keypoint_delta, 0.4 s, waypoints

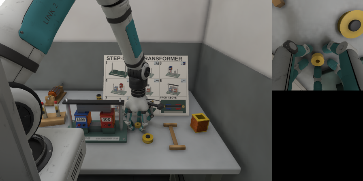R 11 471 635, 0 100 0, -98 0 -17, 44, tips 0 -30 147, 28 -9 147, 18 25 147, -18 24 146, -28 -9 147. Base. Camera 486, 0 43 90, 100 -1 0

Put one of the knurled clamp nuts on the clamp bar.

R500500500486501498512501503t500506500i493502500m497495500r504495500l506502500 B500500500
